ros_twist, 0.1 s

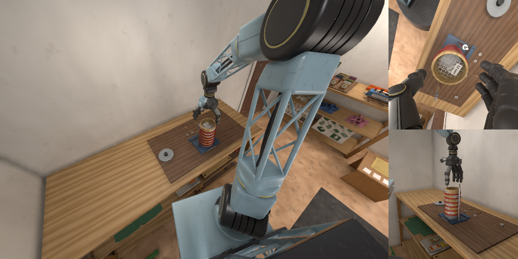R 596 -87 294, 0 0 -100, 73 69 0, 125, tips 0 -75 176, 30 70 178, 0 73 178, -30 70 178. Head -17 48. Camera 16 180 884, 64 -20 -74, -29 -96 0

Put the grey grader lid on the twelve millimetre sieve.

twist: {linear: {x: -0.015, y: 0.195, z: 0.118}, angular: {x: 0.00, y: 0.00, z: 0.00}}
gripper: {position: 0.123}
thumb: {thumb_x: 0.000, thumb_y: 0.000, thumb_z: 0.010}
index: {index_x: 0.000, index_y: 0.000, index_z: 0.000}
middle: {middle_x: 0.000, middle_y: -0.015, middle_z: 0.001}
ring: {ring_x: 0.000, ring_y: 0.000, ring_z: 0.000}
head: {pan: 0.00, tilt: 0.00}
